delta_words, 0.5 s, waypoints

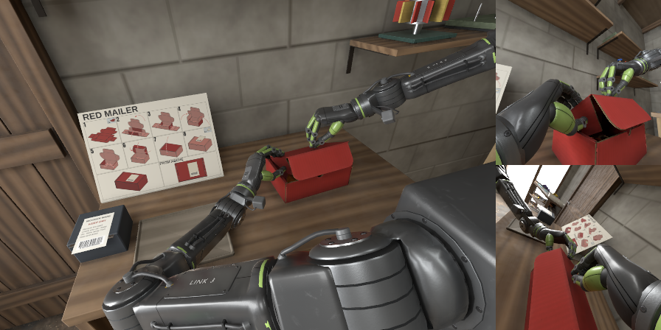R 166 373 620, -41 91 6, -90 -41 12, 0, tips 15 42 124, 22 52 126, 4 50 125, -12 51 122, -28 53 109. L 67 420 603, 80 26 54, 15 79 -60, 29, tips 15 -26 124, 22 -69 125, 4 -70 125, -12 -71 122, -27 -70 109. Base. Camera 1379, -4 57 82, 100 8 0

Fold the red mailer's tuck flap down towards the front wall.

R right 7 down 16 away 6 tipnear 1 ccw 2 tipright 4 open 1t501503499i500497499m500499500r500501500l500500500 L left 37 up 28 near 12 tipaway 0 close 2t500500501i499501500m500502500r500503500l499500500 B499500500
